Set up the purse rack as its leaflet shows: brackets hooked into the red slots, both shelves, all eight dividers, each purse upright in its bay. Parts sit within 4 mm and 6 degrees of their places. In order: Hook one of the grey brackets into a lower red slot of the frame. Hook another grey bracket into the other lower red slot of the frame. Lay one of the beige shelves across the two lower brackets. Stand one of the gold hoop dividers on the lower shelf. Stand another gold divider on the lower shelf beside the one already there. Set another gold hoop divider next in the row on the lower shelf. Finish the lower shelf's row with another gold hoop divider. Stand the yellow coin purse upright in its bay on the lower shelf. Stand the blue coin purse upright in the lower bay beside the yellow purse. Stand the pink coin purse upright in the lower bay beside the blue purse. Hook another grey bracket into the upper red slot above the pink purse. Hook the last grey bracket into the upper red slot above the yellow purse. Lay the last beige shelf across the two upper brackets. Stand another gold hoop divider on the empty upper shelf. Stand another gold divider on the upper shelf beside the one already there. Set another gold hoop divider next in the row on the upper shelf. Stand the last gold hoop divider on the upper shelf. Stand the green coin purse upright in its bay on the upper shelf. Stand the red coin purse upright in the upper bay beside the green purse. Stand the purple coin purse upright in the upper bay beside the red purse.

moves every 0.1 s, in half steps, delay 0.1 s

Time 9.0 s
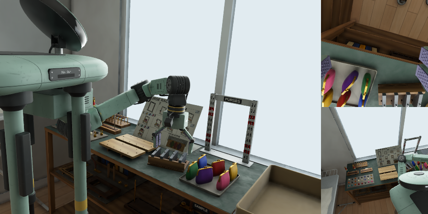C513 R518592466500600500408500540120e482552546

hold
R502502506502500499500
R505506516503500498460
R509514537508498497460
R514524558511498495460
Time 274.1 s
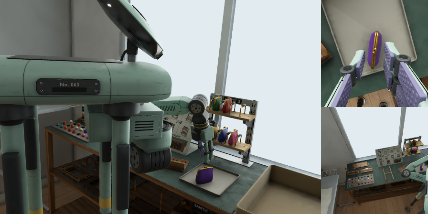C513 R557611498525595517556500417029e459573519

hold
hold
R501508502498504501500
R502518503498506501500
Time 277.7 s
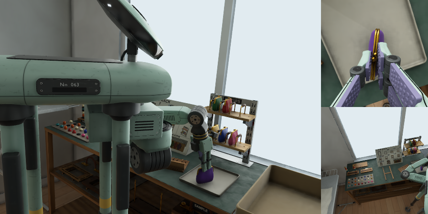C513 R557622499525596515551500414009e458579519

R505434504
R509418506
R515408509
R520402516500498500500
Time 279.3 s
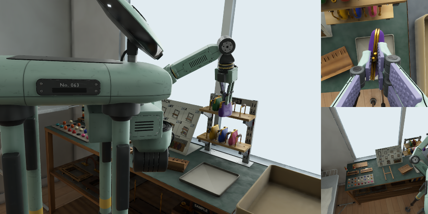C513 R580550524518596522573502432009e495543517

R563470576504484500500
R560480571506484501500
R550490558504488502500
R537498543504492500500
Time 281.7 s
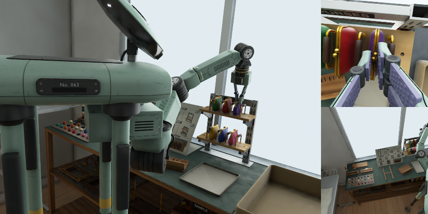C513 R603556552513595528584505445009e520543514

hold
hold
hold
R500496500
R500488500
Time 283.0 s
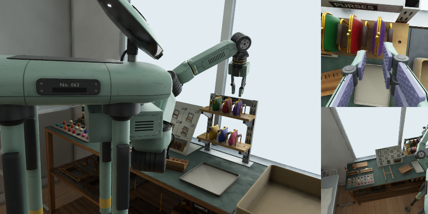C513 R596544543518592536584504446029e510537513

R453488442513500487500e450522518
R461490454512500490500e460516512
R472494468507500493500e478512507
R484496479502500496500e494512506
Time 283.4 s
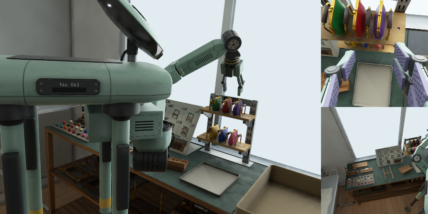C513 R586540530527585546584503446060e497541516

R495500492500498500500e502508503
hold
R500500500500500500500
hold
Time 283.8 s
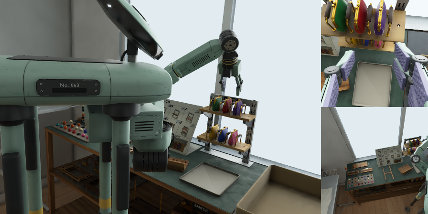C513 R584540528528583548585502447060e496542517

hold
hold
hold
hold
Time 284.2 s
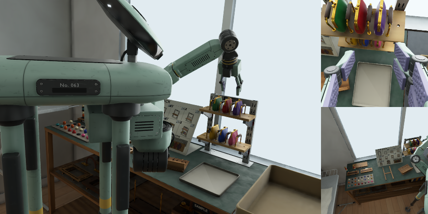C513 R584540528528583548584502446060e496542517

hold
hold
hold
hold
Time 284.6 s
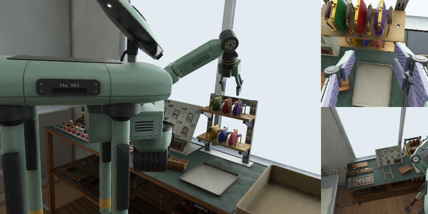C513 R584540528528583548584502446060e496542517

hold
hold
hold
hold
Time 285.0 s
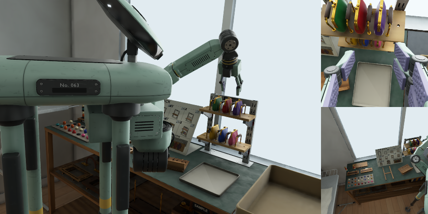C513 R584540528528583548584502446060e496542517

done
